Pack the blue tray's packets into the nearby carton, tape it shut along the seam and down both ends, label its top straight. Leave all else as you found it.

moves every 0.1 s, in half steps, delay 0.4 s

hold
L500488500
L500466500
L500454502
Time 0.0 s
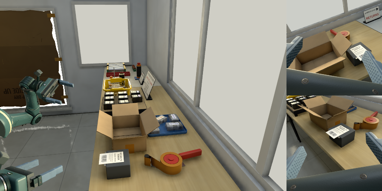C521 R421610378547525585588483456110e381659292 L402585478596519481475543413110e325639521

L500456502
L500468500
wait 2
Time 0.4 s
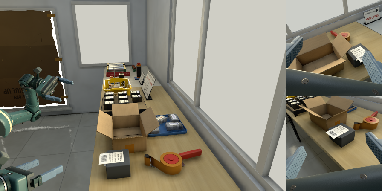C521 R421610378547525585588483456110e381659293 L402579478596519481475543413110e324631523

hold
hold
R500494500 L500494500
R500480500e502480500 L500480500e498478500
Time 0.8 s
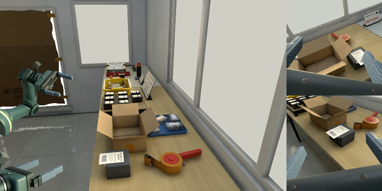C521 R421610378547525585588483456110e381659292 L402575478596519481475543413110e322625525

R500464500e500464500 L500464500e498464500
R500456500e498456500 L500456500e500458500
R500462500e496460500 L500460500e502464498
R500474500e494472500 L500474500e504476498
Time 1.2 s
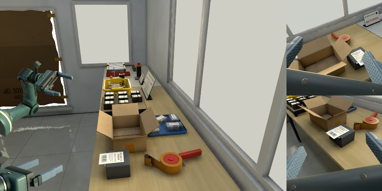C521 R421608378547525585588483456110e382658293 L402573478596519481475543413110e321623525

L500490500
hold
hold
hold
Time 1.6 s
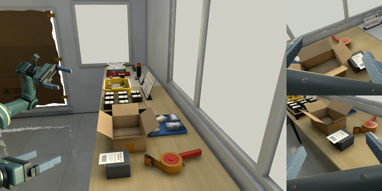C521 R421600378547525585588483456110e381649293 L402565478596519481475543413110e322615525

hold
hold
B500501499
B500504497
B500506496
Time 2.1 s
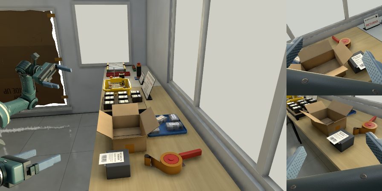C521 R421600378547525585588483456110e381649293 L402565478596519481475543413110e322615525

B500508494
B500510492
B501512490
L500500502 B501515489
B501517488
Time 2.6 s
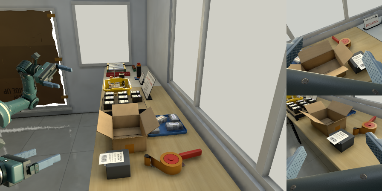C521 R421600379548525584588483455110e380649294 L403565479596519480474543413110e323615527

B500519486
B500520485
B501522483
B501524482
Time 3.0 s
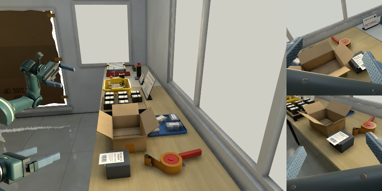C521 R420600381551525583586483452110e376649298 L405565483595519477471543414110e327615533

B501526481
B501527479
B501529478
B501531477
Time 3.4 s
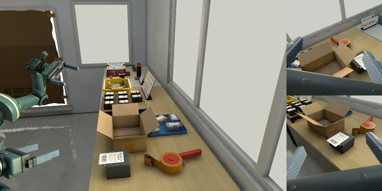C521 R418600386555525580584483448110e370649305 L409565488594519472467543416110e333615542

B502532476
B502533475
B502534474
B501536473
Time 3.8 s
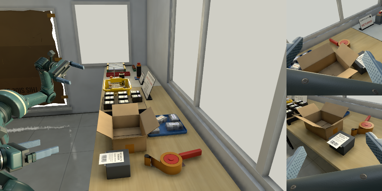C521 R416600392560525576580483442110e363649314 L413565494592519466461543418110e342615553

B501537472
B502537471
B502538471
B502539471
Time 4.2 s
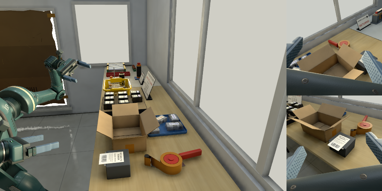C521 R415600399566525571575483436110e356649326 L420565501589519459455543422110e353615565

B502540470
B502540470
B502540470
B502540469
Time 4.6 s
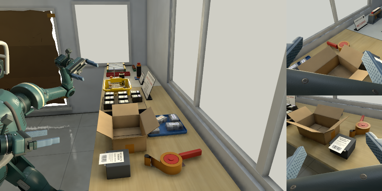C521 R414600407572525565569483430110e349649339 L428565508585519451448543426110e367615578

B502540469
B502541469
B502541470
B502540470
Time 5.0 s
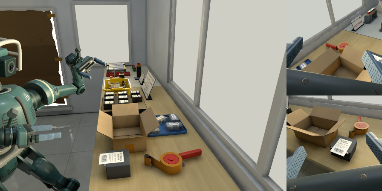C521 R413600415578525558563483424110e342649354 L437565515580519443442543431110e383615590

B502539470
B502539470
B501538471
B501537472
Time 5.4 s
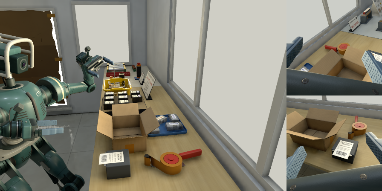C521 R414600424583525551555483418110e337649369 L447565521575519436435543437110e399615601

B502536473
B502536473
B502535474
B501533475
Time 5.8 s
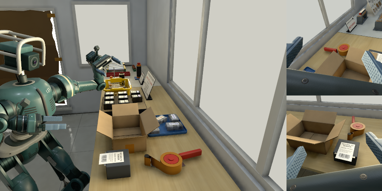C521 R415600432587525543548483414110e334649384 L456565526569519430430543443110e416615609

B501532476
B501530477
B501529478
B501528479
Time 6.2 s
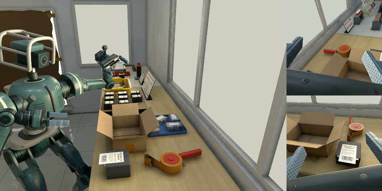C521 R417600439590525536541483410110e332649398 L465565529563519425426543448110e432615616

B501526480
B501524482
B501522483
B501520485
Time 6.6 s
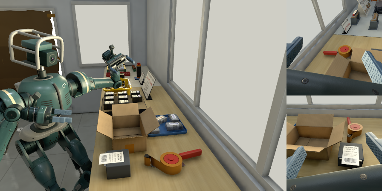C521 R418600445592525530535483408110e331649410 L473565532558519421422543454110e446615621

B501518486
B501517488
B500515489
B500512490
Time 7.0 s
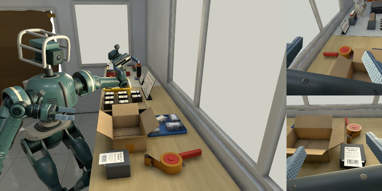C521 R420600450594525525530483406110e331649419 L479565533553519418420543458110e457615623

B500510492
B500508494
B500506496
B500503498
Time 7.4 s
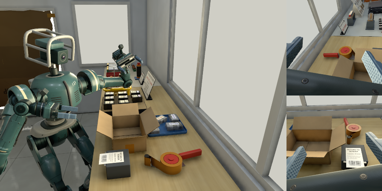C521 R421600453594525522526483405110e332649425 L483565534551519416419543461110e464615625

hold
hold
L514528507508508502465
L529556512518516505500
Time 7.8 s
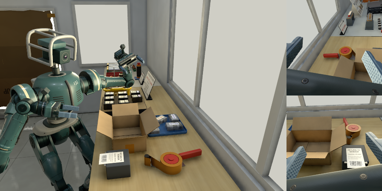C521 R422600454595525521525483405110e332649427 L485565535549519415418543462110e467615625

L539576518524522507500
L541582522528524506500
L543586522529526508500
L543586524529526508500
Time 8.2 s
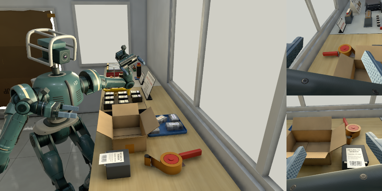C521 R422600454595525521525483405110e332649427 L488571536544525414415543469099e467621623

L545586524530526506500
L543586526530526506500
L543584526528524506500
L544586528528524506500
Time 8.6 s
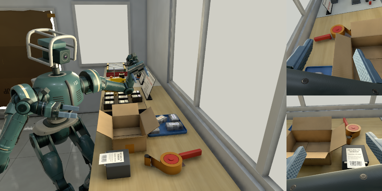C521 R422600454595525521525483405110e332649427 L497589541525544414410542495075e465630620

L544584528530526506500
L544584530530526506500
L544582530528524506500e518466495
L544582530528524506500e523470485
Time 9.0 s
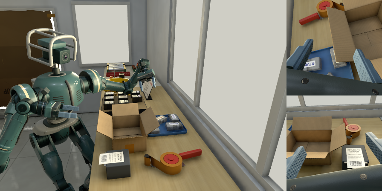C521 R422600454595525521525483405110e332649427 L507607546507563422409536521075e465628622

L544580530528526506500e529474474
L544580530528526506500e532482462
L546582530530526506500e533486452
L544580530530526506500e535484446
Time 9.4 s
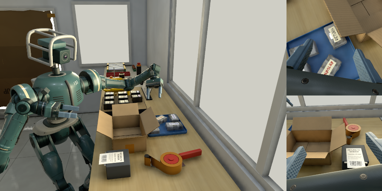C521 R422600454595525521525483405110e332649427 L517625553489578438414524545075e468621621

L540570528526522505500e531486448
L533556524522518503500e525488453
L519532513514510501500e514492471
L506512504
